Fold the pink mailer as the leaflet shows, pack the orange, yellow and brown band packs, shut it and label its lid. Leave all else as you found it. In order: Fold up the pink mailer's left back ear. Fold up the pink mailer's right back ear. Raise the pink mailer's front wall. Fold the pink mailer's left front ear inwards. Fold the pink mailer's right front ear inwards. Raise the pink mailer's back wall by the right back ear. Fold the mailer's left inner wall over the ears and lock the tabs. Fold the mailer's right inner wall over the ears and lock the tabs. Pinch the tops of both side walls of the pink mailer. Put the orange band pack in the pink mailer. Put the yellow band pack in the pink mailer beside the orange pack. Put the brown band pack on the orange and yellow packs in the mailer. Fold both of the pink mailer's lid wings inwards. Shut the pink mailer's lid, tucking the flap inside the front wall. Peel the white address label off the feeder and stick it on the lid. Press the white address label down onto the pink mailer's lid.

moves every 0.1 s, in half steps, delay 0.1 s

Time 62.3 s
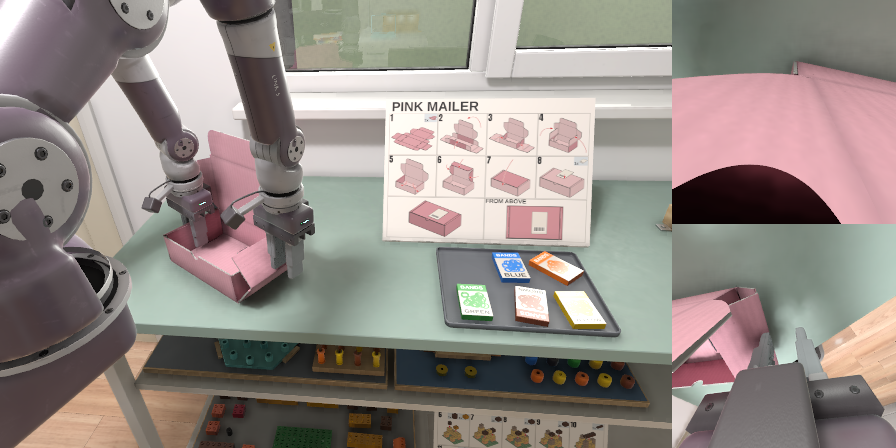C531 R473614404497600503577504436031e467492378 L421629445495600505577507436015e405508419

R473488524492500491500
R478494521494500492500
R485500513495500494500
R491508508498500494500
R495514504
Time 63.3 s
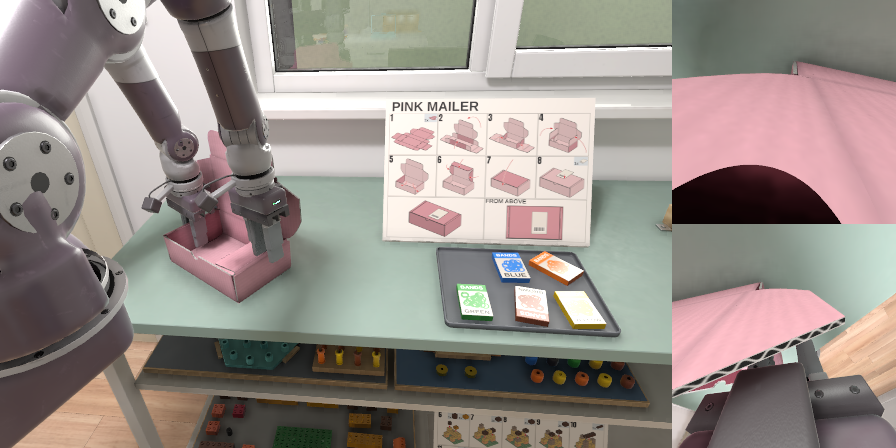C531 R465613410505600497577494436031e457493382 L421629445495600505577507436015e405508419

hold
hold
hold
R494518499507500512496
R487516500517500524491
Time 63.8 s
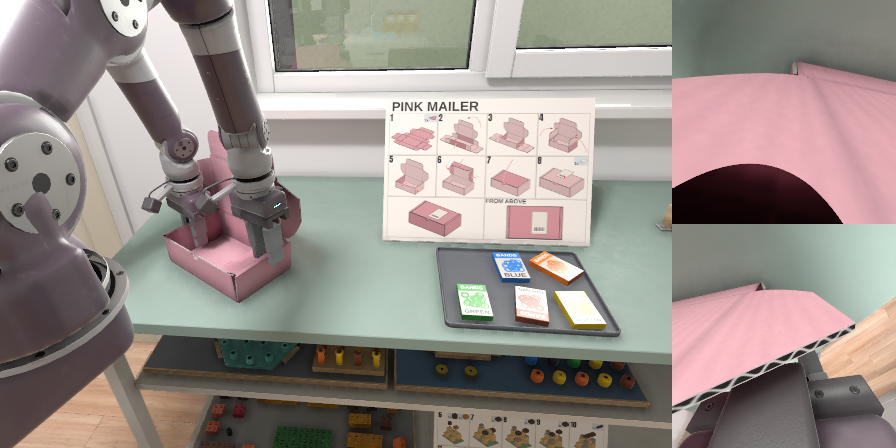C531 R465614410505600497577494436031e457494383 L421629445495600505577507436015e405508419

R490516498520500528500
R493514495519500526500
R492512499517500524500
R487510503515500521508
R484512505
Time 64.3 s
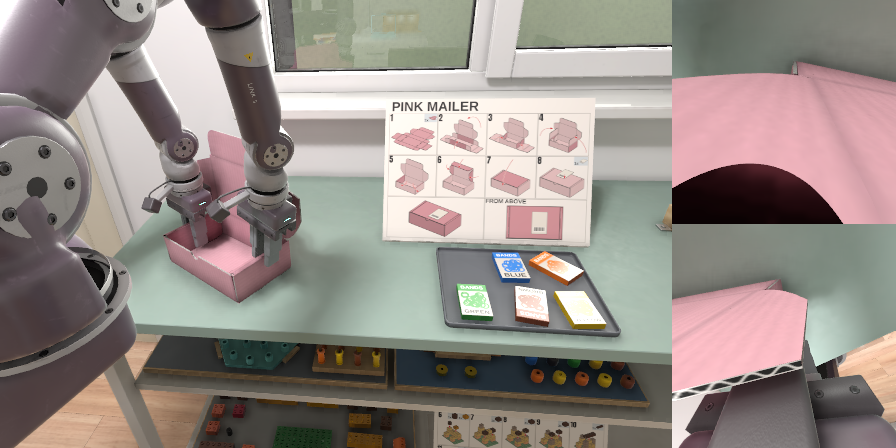C531 R463615412483597515575523438022e465494378 L421629445495600505577507437015e405508419

R484514508499500498508
R486518509489500486500
R489524506484500480503
R494532502482500478500
R497538500481500480497
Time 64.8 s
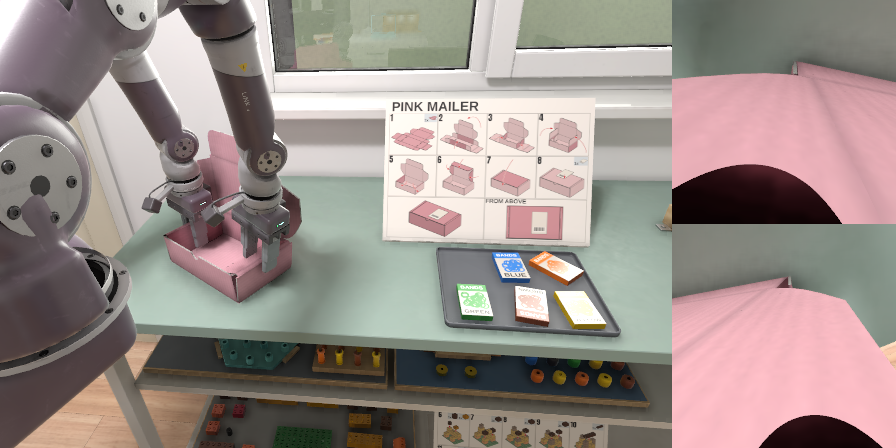C531 R459619414486598512576518437041e461497382 L421629445495600505577507436015e405508419

R500536497483500483500
R505524496487500485490
R509510492491500486500
R511502491493500488490
R511496491494500489490
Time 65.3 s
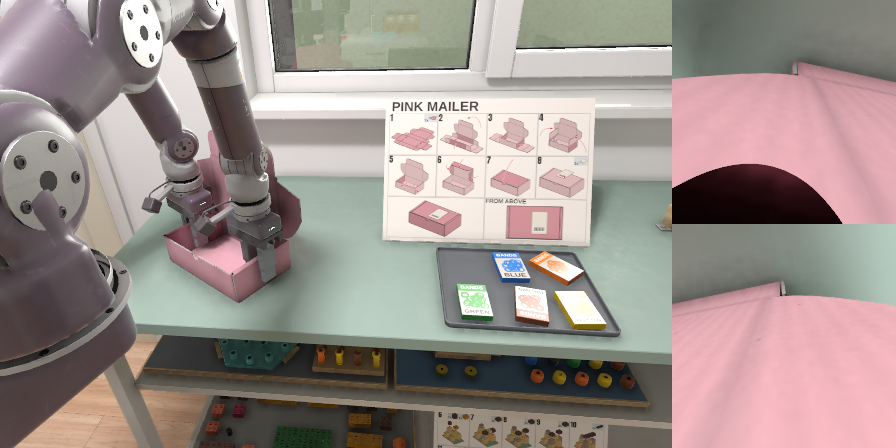C531 R460626414501600499577499436031e455504387 L421629445495600505577507436015e405508419

R511494491494502492490
R509494492495502494490
R506494495496500495493
hold
hold
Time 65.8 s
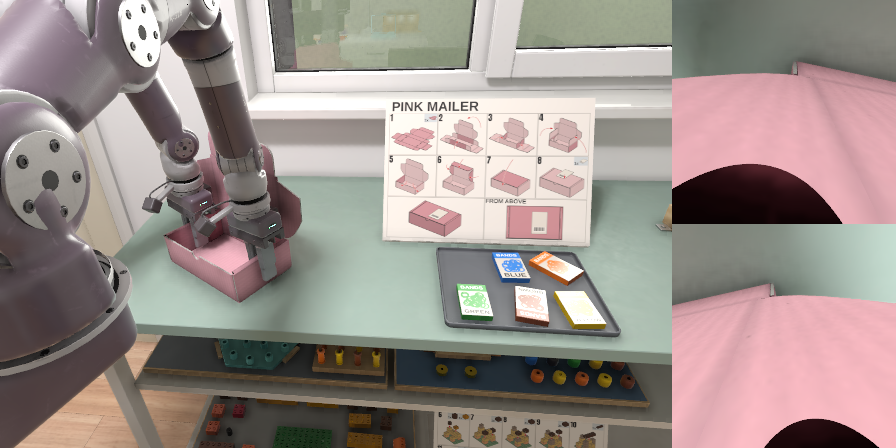C531 R462625413506600495577492436014e454504388 L421629445495600505577507437015e405508418

R502502496
R503508495
R505514493
R505520493
R506522492
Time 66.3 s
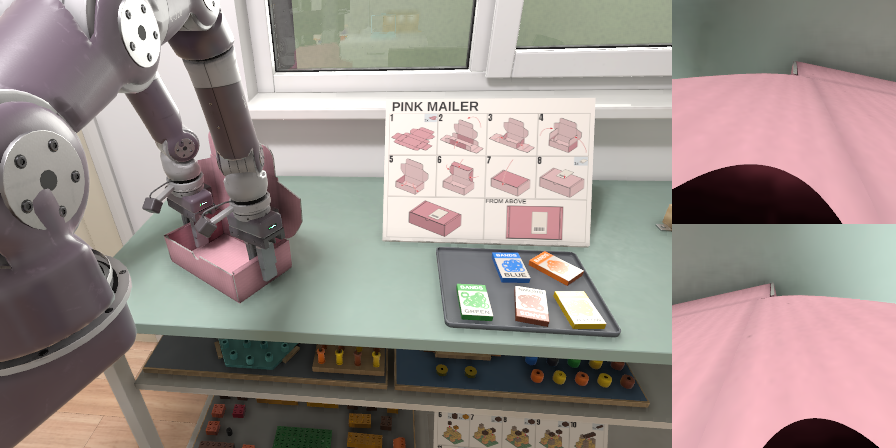C531 R462626413506600495577492436014e454504388 L421629445495600505577508437015e406508418

R506520492496502498504
hold
hold
hold
hold
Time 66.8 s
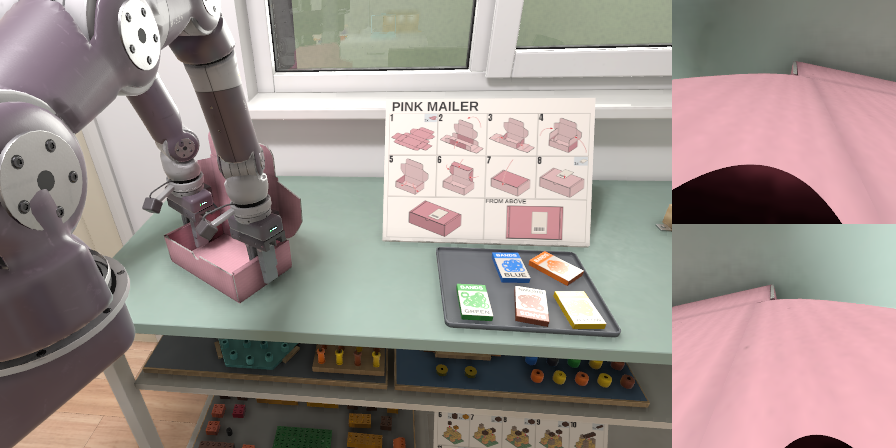C531 R462627413506600496577492436015e455506388 L421629445495600505577507436015e406508418

R501506494499500498511 L500498500501500502511
R496500498 L501494502
L503492503
R496490498499500498500 L500490500
R497480497 L500480497501500502500
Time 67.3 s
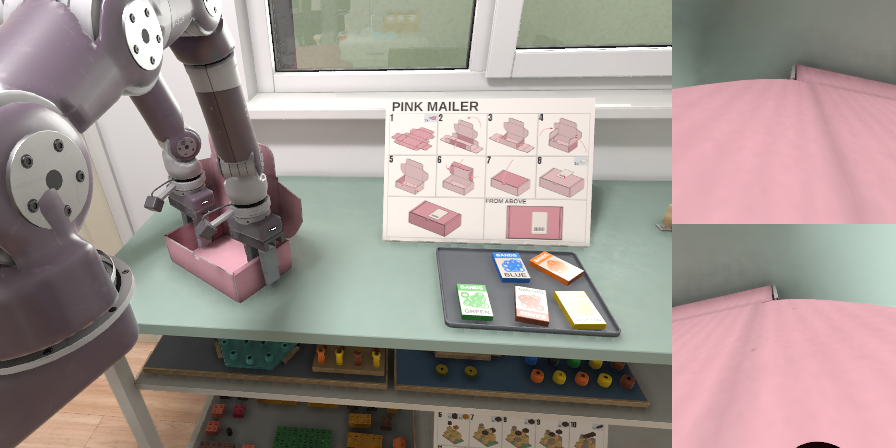C531 R461627413507600495577492436026e454505388 L422628445494600506577508436026e406507418

R497466500497500497500 L502466496503500503500
R497450503 L502450496
R496440501497502497500 L502440496503500503500
R496444501 L502444493
R497458500499500498500 L501458494501500504500
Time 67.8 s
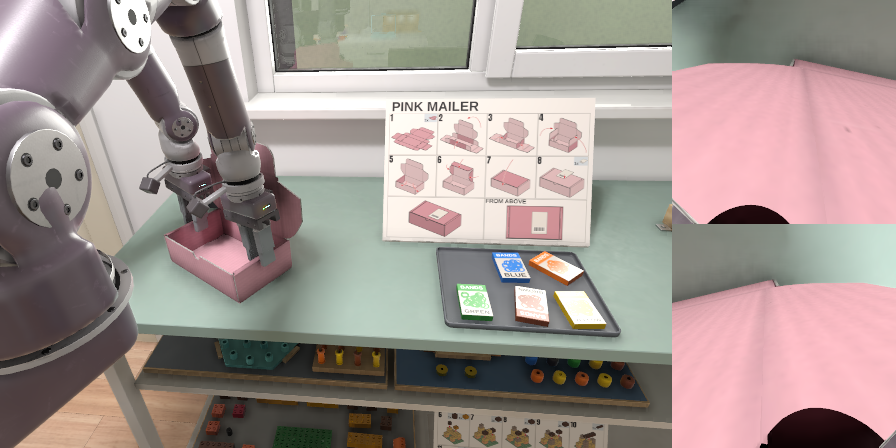C531 R461615413509599493576489436026e452497386 L422617445492599508576511437026e405499415

R500478500 L500478497
R500494500497500500500
hold
R500500497
R500498497
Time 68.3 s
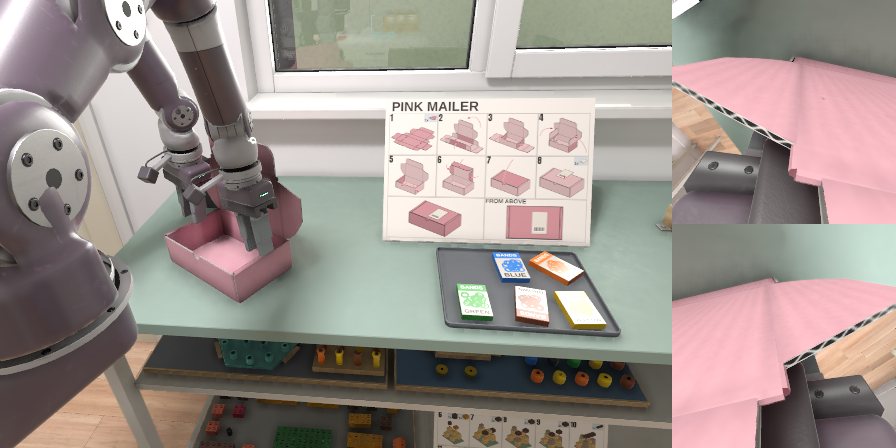C531 R460612414509599492576488436026e451494384 L422613444490599508576512437026e405495413

R500498497502500499474 L500498497502500499474
hold
L499498498
hold
R499504498 L499502498
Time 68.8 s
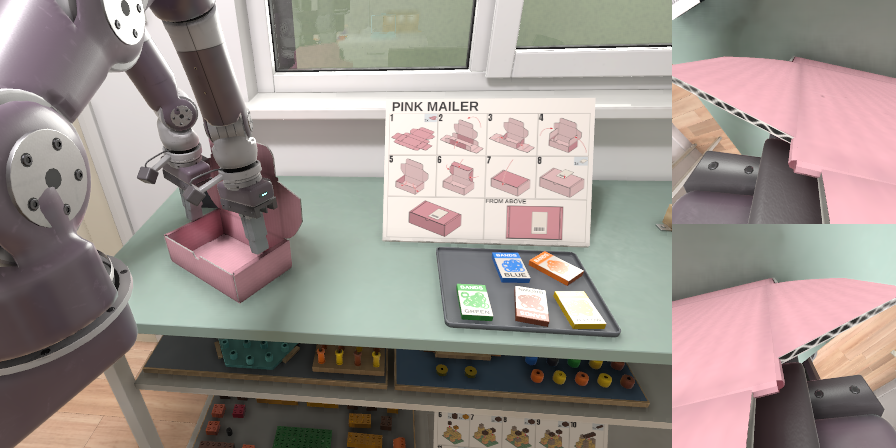C531 R461612413510599492576488436000e451493384 L422613444491599508576512437000e405494413

R499510498 L499510498
R499514498 L499516498
R499516498 L500518500
R499516498 L502516499
R500518497 L500520500
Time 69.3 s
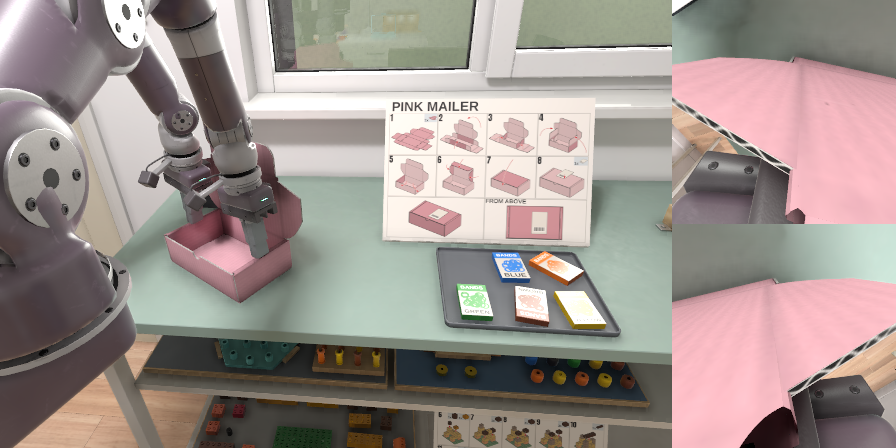C531 R460614414510599493576488436000e451495385 L422615444491599508576512437000e405496414

R500520497498500501500 L500522500
hold
R502512496 L498516501
R502506496 L498508501
R500496497 L498498501
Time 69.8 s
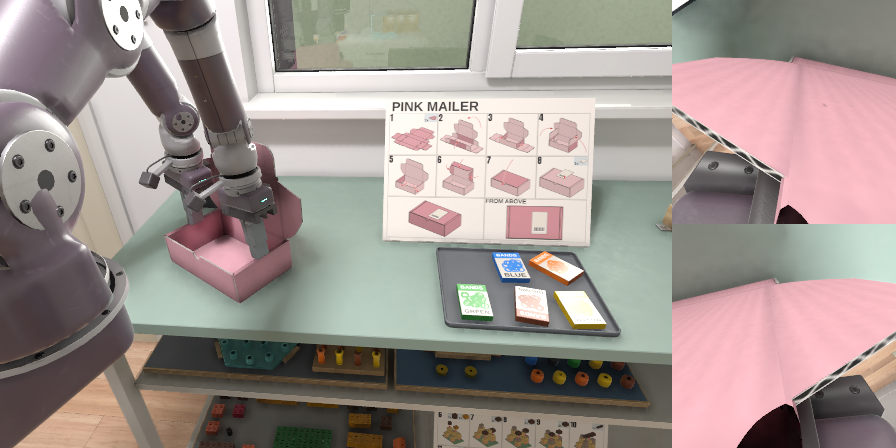C531 R460614413510599493576488436000e451496385 L422615444490599508576513437000e406497414

R500482497 L499486498
R499472496501500502510 L497474497497500497510
R497468490505500506500 L494468492498500494500
R492472484506500508519 L487470487495500491509
R489474478506500508500 L482474484492502491500
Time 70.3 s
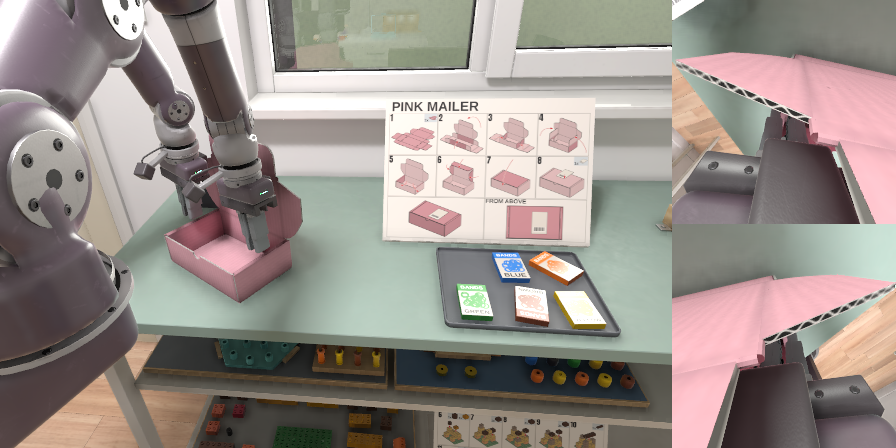C531 R460609413507600495576491436019e452491383 L421610444493600506577509436019e404493413

R487474475506500508509 L478476482492500494509
R485474469508500509500 L472476479492500494500
R487480472506500508500 L476480481495500494500
R493490485 L487488490
hold
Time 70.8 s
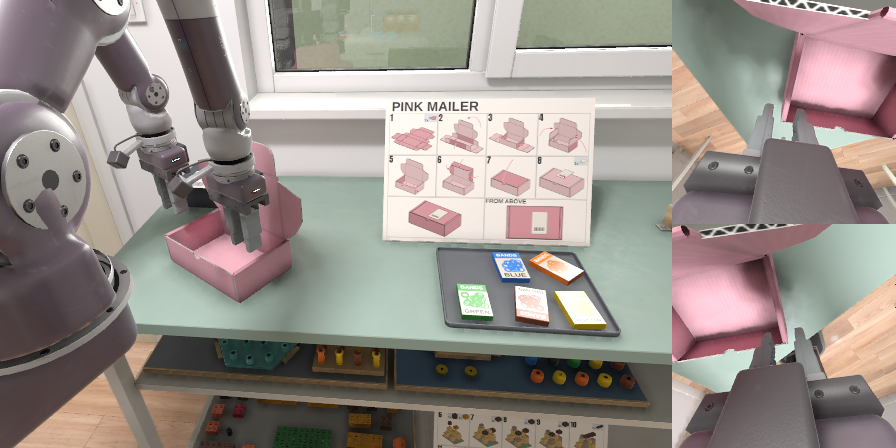C531 R457603406500600501577500436028e453482377 L416605439500600501577500436028e397485413

L500500500
hold
R500498497
hold
R499496496 L498496494
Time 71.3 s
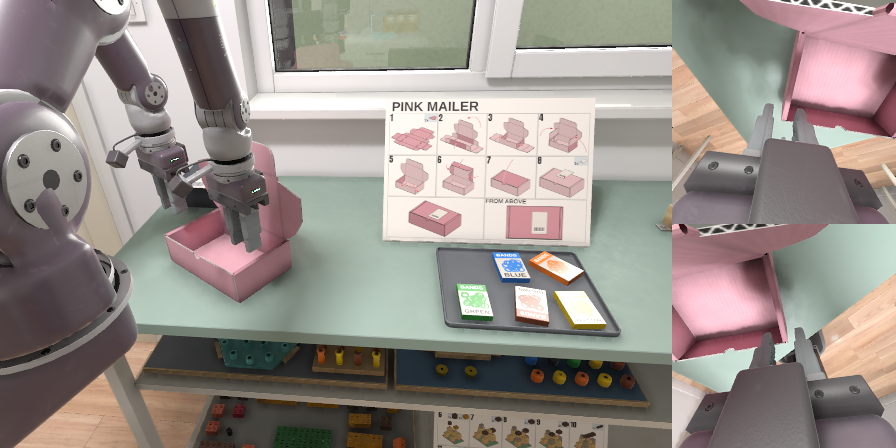C531 R457603406500600500577500436028e453482377 L416605440500600500577500436028e397485413

R499498496
R499498496 L497498497
hold
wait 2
L500498497
R502498496 L503498497500502500500 B500500502
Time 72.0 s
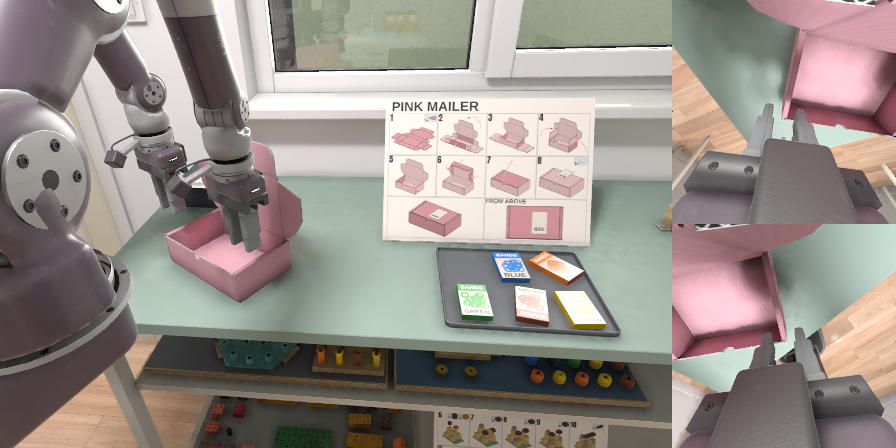C531 R457603406500600500577500436028e453482377 L415604439500600500577500436028e397484413

R505498493500502500500 L507498496 B500499505
R506500492500504500500 L510498497500502500500 B500498508
R508500491500504500500 L512498495500504500500 B500498510
R508498488500504500500 L515498496500506500500 B501498512
R510498487500506500500 L517500496500506500500 B501498513
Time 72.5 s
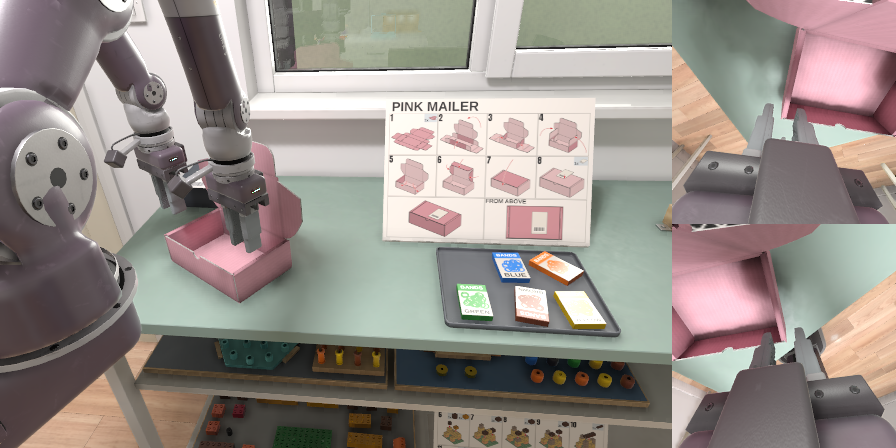C531 R457603405500600500577500436028e453482378 L415604439500600500577500436028e396484412

R513498487500506500500 L520500496500506500500 B500497515
R514498486500508500500 L522498495500506500500 B500497518
R514498483500508500500 L525496493502508499500 B501497520
R516500482500508500500 L526498494500508497500 B501497520
R516500482500508500500 L527500496499508498500 B501496521
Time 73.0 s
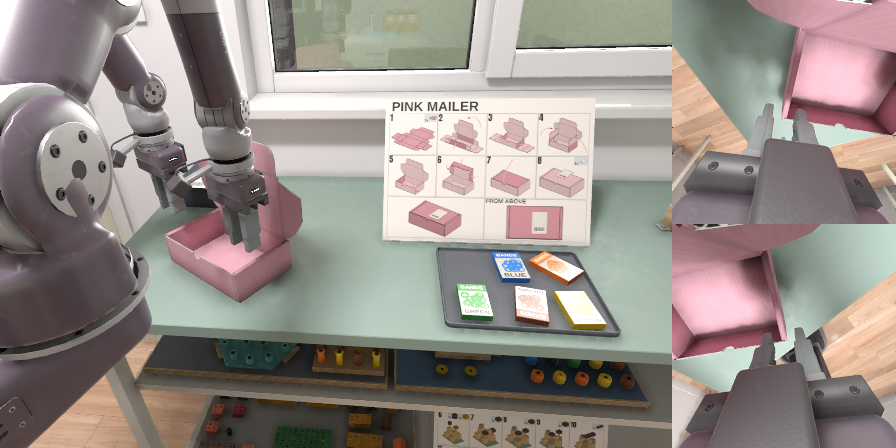C531 R457603406500600500577500436028e454481380 L415604439500600501577500436028e395485410

R518498480500508500500 L528500493500508500500 B501496523
R519498479500510500500 L529498492500510500500 B501496524
R518498480500510500500 L531498493500510500500 B500496524
R516498479500510500500 L531498493500510500500 B500496523
R518498478499510498500 L529498492500510500500 B501496523
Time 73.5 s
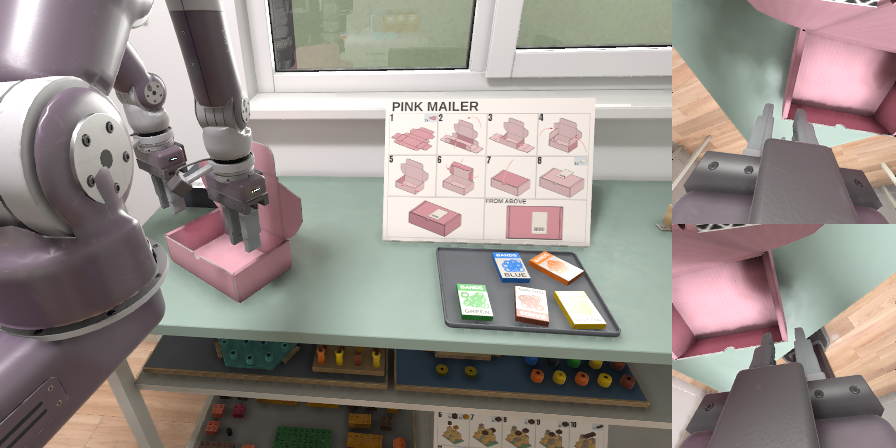C531 R457603406500600500577500436028e455480383 L415605439500600500577500436028e394487408

R518498480500508497500 L529498494502508499500 B501496524
R519500482500508500500 L530498496502508499500 B501496524
R518498480500510500500 L529498494500508500500 B501496522
R516498482500508500500 L526498494500508500500 B501496521
R514498483500508500500 L523498494500508500500 B500496520
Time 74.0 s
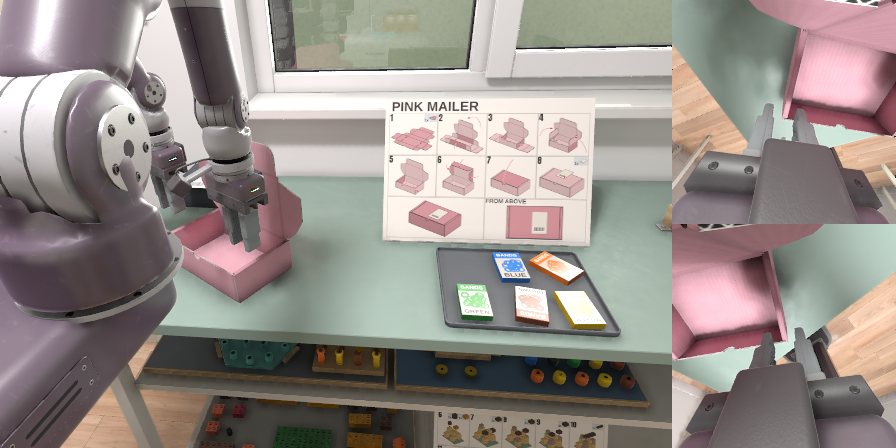C531 R457603406500600500577500436028e455478386 L415604439500600500577500436028e394489406

R513498484500508500500 L522498495500508500500 B500497519
R513498484500506500500 L522498495500508500500 B501497517
R510498487500506500500 L519498495499506498500 B501497515
R510500490 L516498497500506497500 B500498513
R508500491500504500500 L513498497502504499500 B500498511
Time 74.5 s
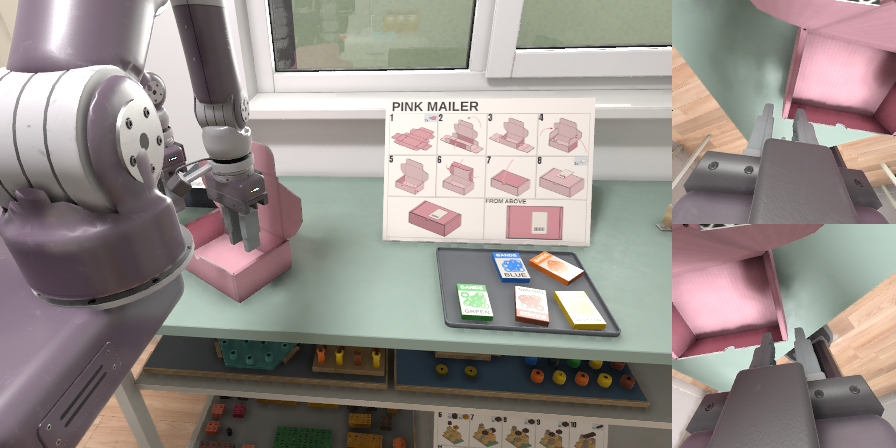C531 R457603406500600500577500436028e456478388 L415604439500600500577500436028e393490404

R505498491 L509498495500502500500 B500498509
R504498492502502499500 L507498496500502500500 B500499507
R503498495500502500500 B500500504
L500500497
R500498497 L500500497500502500500 B500499501
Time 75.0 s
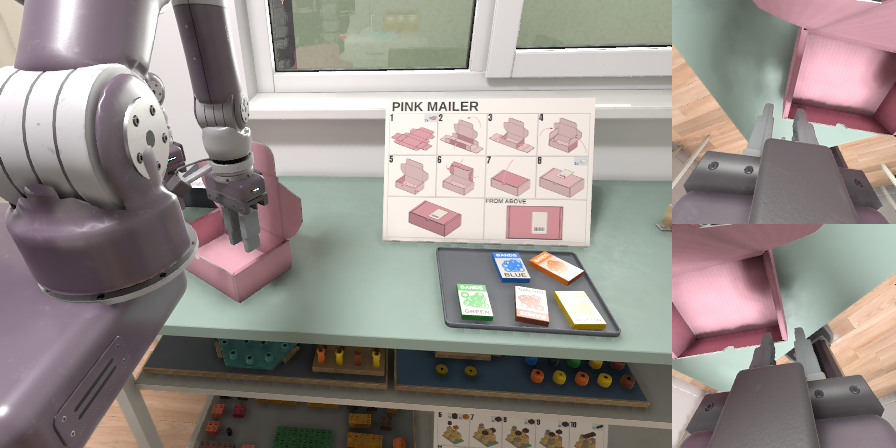C531 R457603406500600500577500436028e456478390 L415604439500600500577500436028e393490403

R497500497 L497498497 B501498500
R495498497 L495498497 B501497500
R490498498 L490498498 B501495500
R486498499 L486498499 B501494500
R485498497 L485498497 B501493500
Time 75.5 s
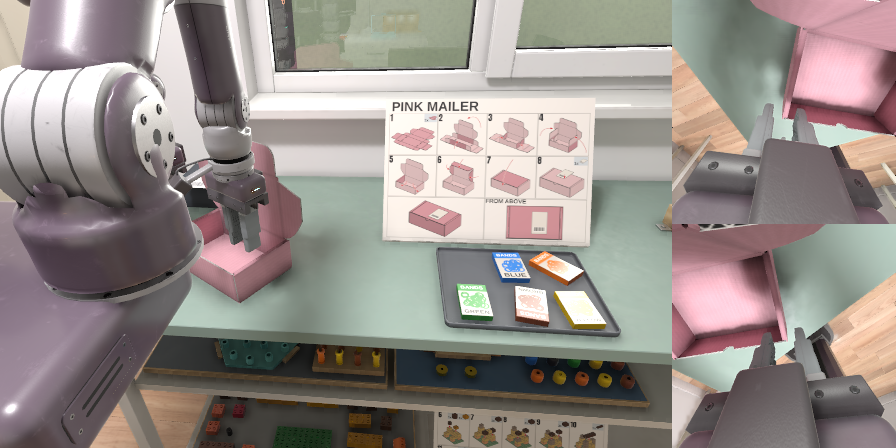C531 R457603406500600500577500436028e456477390 L415605439500600500577500436028e394490403

R482498497 L483498498 B501492500
R479500496 L480498498 B502490500
R477500498 L476498496 B503489500
R477498498500502500500 L475500497 B503488500
R473498499 L475498497 B502487500
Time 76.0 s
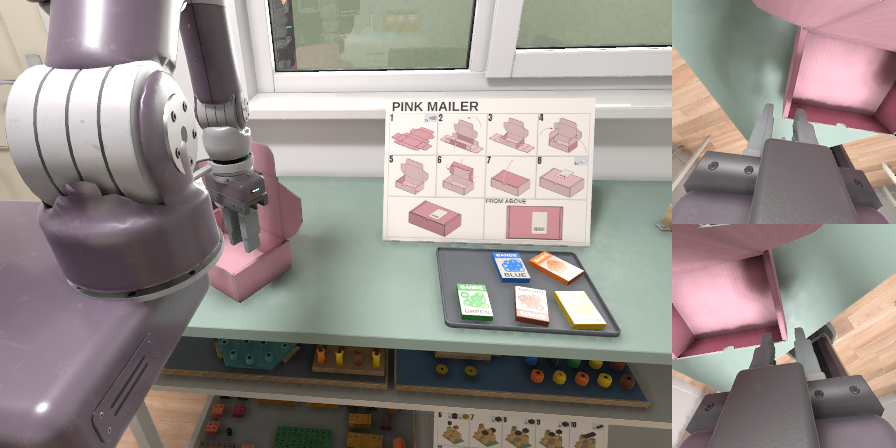C531 R457603406500600500577500436028e457478390 L415604439500600500577500436028e396489404

R472498497 L471498496 B502486500
R471498496 L469498494 B503486500
R468498495 L468498495 B503485500
R467498498 L467498498 B503484500
R467498498 L467498498 B503484500
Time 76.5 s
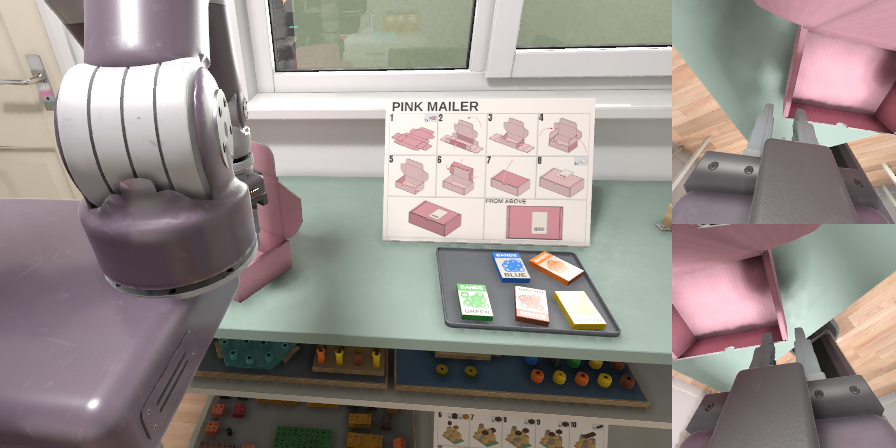C531 R456603406500600500576500436028e458477390 L415604439500600500577500436028e399487405

R466498497 L468498495 B503484500
R466498497 L465500495 B503483500
R466498497 L463498496 B503483500
R466500497 L466498497 B503483500
R466500497 L466498497 B504484500
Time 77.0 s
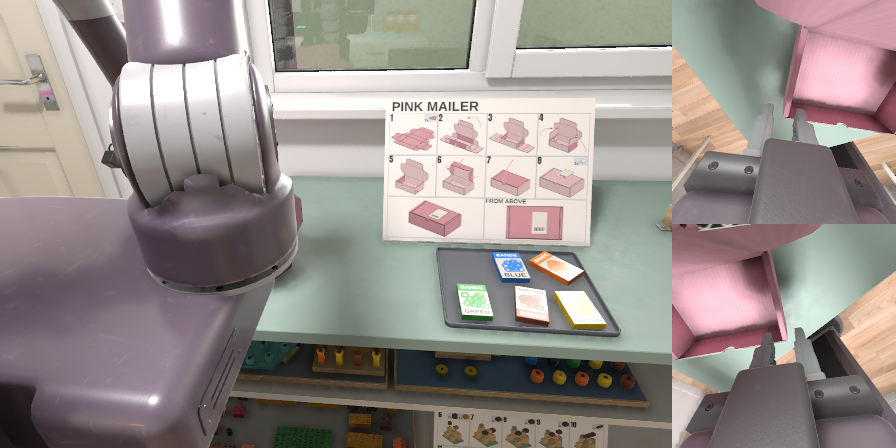C531 R456603405500600500577500436028e460478390 L415604439501600500577500436028e402485407

R467498498502500499500 L465498495 B504484500
R467498498 L466500497 B503484500
R466498497 L469500497 B503484500
R471498496 L471498496 B503485500
R473498496 L471496496 B502486500
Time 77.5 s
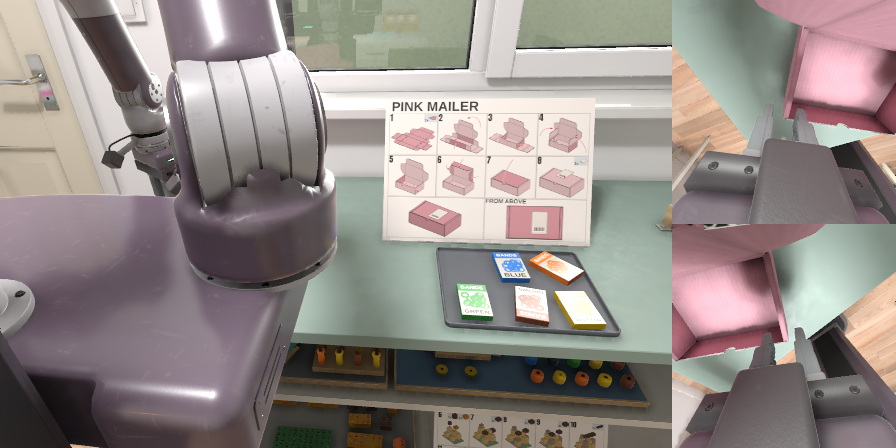C531 R456603406500600500576500436028e462478389 L415605439501600500577500436028e406484408

R473500499 L472498497 B502487500
R475498497 L475498497 B503488500
R476498496 L476498496 B503488500
R479498496 L479500496e489498506 B502489500
R482498497 L482498497e489498506 B501491500
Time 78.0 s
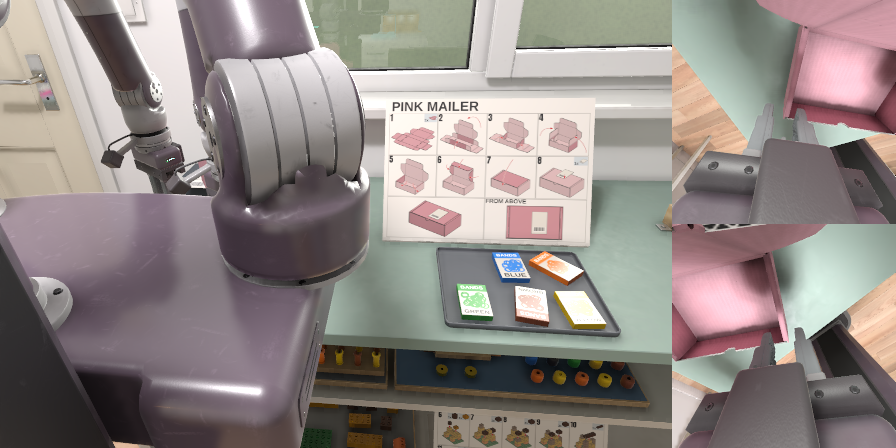C531 R456603406500600500577500436028e464478388 L414605439501600500577499436028e408483409

R485500497 L485498497e491500505 B501492500
R485500497 L486500496e493502501 B501493500
R489498499 L487498497e493500501 B501494500
R493498498 L492498499e496500501 B501496500
R496498498 L496498498e498500501 B501497500
